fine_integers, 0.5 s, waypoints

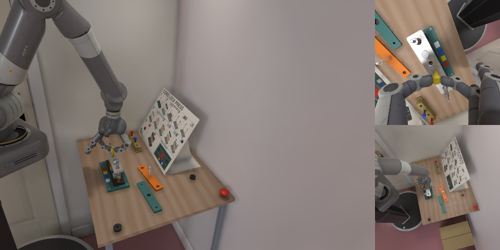R 388 -146 909, -4 6 -100, -50 86 8, 13, tips 0 -21 158, 30 98 175, 0 15 160, -30 97 176. Base. Camera -228 -884 1543, 77 45 -46, 54 -84 9
38826,-14554,90875,8081,-30067,-1126,1298,0,-2082,15758,3034,9763,17549,0,1547,15986,-3034,9724,17571,0,0,0

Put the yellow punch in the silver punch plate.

38759,-14499,89568,8107,-30089,-1075,59,0,-1524,15523,3034,9748,17559,0,633,15602,-3034,9685,17590,-7,-1,-7
